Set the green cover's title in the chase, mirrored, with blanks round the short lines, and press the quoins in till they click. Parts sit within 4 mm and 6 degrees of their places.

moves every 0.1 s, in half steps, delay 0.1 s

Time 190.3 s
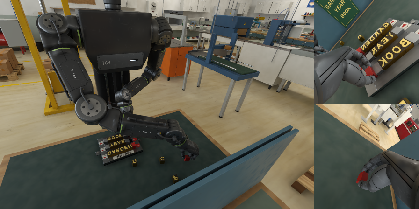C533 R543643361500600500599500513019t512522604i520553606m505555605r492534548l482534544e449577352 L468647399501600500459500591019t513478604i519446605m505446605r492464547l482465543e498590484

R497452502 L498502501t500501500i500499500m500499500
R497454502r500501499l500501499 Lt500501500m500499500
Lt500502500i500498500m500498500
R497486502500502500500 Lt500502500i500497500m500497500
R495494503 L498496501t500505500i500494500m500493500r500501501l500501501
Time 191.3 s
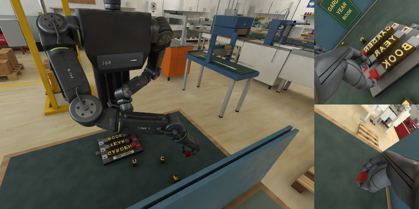C533 R541637361500600500599500511019t512522604i520553606m505555605r492536547l481535543e446576349 L470641399501600501461500592038t512486605i520436605m505436606r492466552l482467546e501589486

R485500507500508500500 L612484500500538500500r500500502e645486505
R480500510501510502500 L630492500498544501500l500500501e678474496
R474500512501512502500 L637496499498546501500r500500502l500500501e692456489
R466498514501516502500 L638496500500548500500
R457498518499522503500 L635496500500546500500
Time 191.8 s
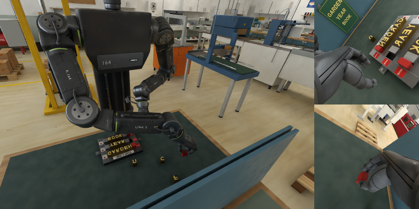C533 R538637363499600500600501505019t512522604i520553606m505555605r492536547l481535543e442579349 L493639399500600500486500599038t512486605i520436605m505436606r492466554l482467549e533584485

R444498524499528503500 L625496499501542502500r500500501l501501501
R431498529499534503500 L610496499501538502500
R409498539500546504500 L587496499500528500500
R387498546502556506500 L564496500500520500500
R374498551502564506500e406552546 L538498500500512500500
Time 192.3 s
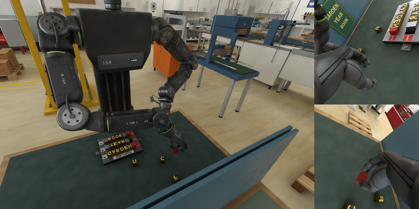C533 R525637368497600501598503482019t512522604i520553606m505555605r492536547l481535543e429587353 L516638398500600500513500599038t512486605i520436605m505436606r492466556l482467550e558568480

R370498552502566506500e409546551 L517498501
R392498542500556504500
R419498533502542503500
R442498525502530503500
R467490530503522498500e459542599
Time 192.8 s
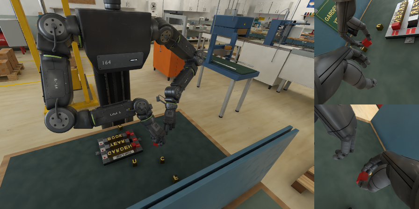C533 R504637377495600504585506447019t512522604i520553606m505555605r492536547l481535543e415594361 L519638399500600500517500599038t512486605i520436605m505436606r492466556l482467550e561565479

R462496522501522502500e446558684
R451502517500522504500e442550688
R430508516500530507500e440528671
R404508528500542507500e432504669
R390508539502554506500e425486677
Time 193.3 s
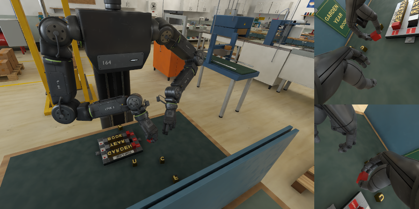C533 R496636381495600507575508434019t512522604i520553606m505555605r492536547l481535543e404601392 L519638399500600500517500599038t512486605i520436605m505436606r492466556l482467550e561565479

R386512544503556505500e427468676
R398518541503550505500e440458656
R419518533500540504500e458458628
R443516522500528504500e475464592
R467512511e488478555
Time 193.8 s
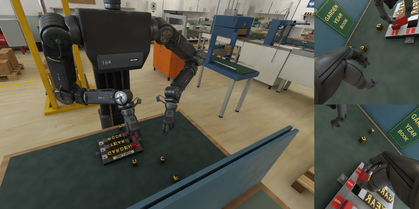C533 R477639388495599511549512413019t512522604i520553606m505555605r492536547l481535543e393595421 L519638399500600500517500599038t512486605i520436605m505436606r492466556l482467550e561565479

Ri499490496r500501500
hold
hold
hold
R500504500498506501500
